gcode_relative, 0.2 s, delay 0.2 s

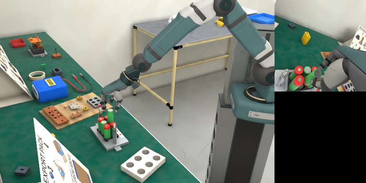R 185 -602 127, 12 -4 -99, 2 -100 4, 11, tips 15 28 124, 15 64 125, 7 45 62. Base. Camera 1190 -342 776, -87 -13 -48, -15 99 1

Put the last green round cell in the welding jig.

G91 G1 X0.7 Y0.5 Z-3.0 A0.0 B0.0 C0.0 S0.0
